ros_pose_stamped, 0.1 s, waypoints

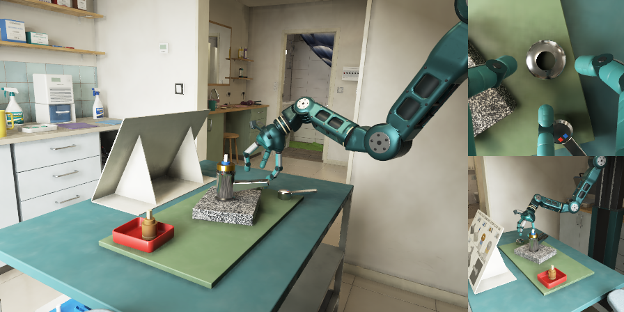R 586 -174 89, 34 -12 -93, -76 -62 -19, 67, tips 0 -42 152, 36 21 152, -36 21 153. Camera 266 819 371, 38 -90 -22, -92 -39 4
pose: {position: {x: 0.5861, y: -0.1744, z: 0.0895}, orientation: {x: -0.883, y: 0.433, z: -0.181, w: 0.020}}
gripper: {position: 0.0671}
thumb: {thumb_x: 0.0000, thumb_y: -0.0416, thumb_z: 0.1523}
index: {index_x: 0.0363, index_y: 0.0209, index_z: 0.1524}
middle: {middle_x: -0.0364, middle_y: 0.0210, middle_z: 0.1527}

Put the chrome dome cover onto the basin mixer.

pose: {position: {x: 0.5868, y: -0.1764, z: 0.0855}, orientation: {x: -0.883, y: 0.433, z: -0.183, w: 0.018}}
gripper: {position: 0.0674}
thumb: {thumb_x: 0.0000, thumb_y: -0.0418, thumb_z: 0.1523}
index: {index_x: 0.0364, index_y: 0.0213, index_z: 0.1524}
middle: {middle_x: -0.0365, middle_y: 0.0214, middle_z: 0.1527}
